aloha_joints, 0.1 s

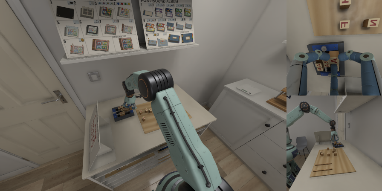R joints -6 44 79 -2 47 -137, 615 55 94, 10 -1 -100, -80 59 -9, 25, tips 0 -21 132, 17 10 132, -18 10 132. Torso joints 311. Base. Camera 47 177 722, 70 -29 -65, -39 -92 0
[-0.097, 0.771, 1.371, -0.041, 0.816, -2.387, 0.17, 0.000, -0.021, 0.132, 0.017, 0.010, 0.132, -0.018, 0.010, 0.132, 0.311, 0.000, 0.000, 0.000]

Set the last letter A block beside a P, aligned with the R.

[-0.153, 0.801, 1.340, -0.043, 0.808, -2.414, 0.07, 0.000, -0.015, 0.129, 0.010, 0.005, 0.127, -0.011, 0.006, 0.128, 0.311, 0.000, 0.000, 0.000]
